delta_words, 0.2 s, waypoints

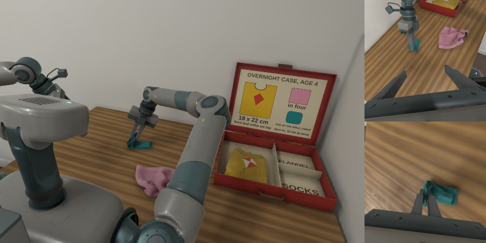R -199 620 924, -38 93 1, 93 38 -1, 13. L -361 461 782, 49 85 19, 38 -1 -93, 128. Base. Camera 651, 3 48 88, 100 -6 0

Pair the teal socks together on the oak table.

R right 9 up 1 tipleft 16 close 6 L right 0 close 1 B500500500
